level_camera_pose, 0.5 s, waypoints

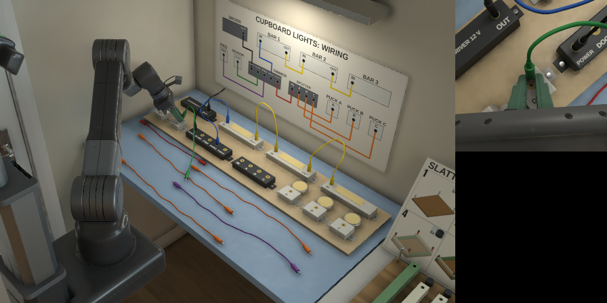R -165 1181 1725, 50 86 7, 14 0 -99, 12. Camera 1233, 1 61 79, 100 -1 0
R459795681550586507514500401012

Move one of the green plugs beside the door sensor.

R458795681549587507514500401027
